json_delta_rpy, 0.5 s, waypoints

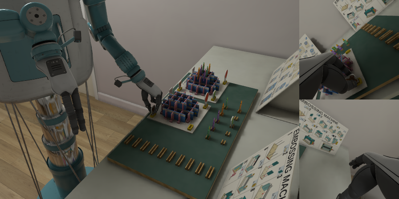R 473 19 330, 0 0 -100, 100 0 0, 96, tips 15 -12 123, 21 106 124, 4 106 125. L 234 367 58, 5 3 -100, -77 -64 -6, 0, tips 15 -36 124, 17 -57 126, 7 -45 63. Base. Camera 1008 -53 710, -73 38 -56, 48 88 -3

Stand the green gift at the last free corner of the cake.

{"left": {"position": {"x": 2.0, "y": 1.4, "z": 26.6}, "thumb": {"thumb_x": 0.2, "thumb_y": 0.4, "thumb_z": 0.0}, "index": {"index_x": -0.9, "index_y": -1.4, "index_z": 0.0}, "middle": {"middle_x": 0.1, "middle_y": 2.1, "middle_z": 6.7}}}
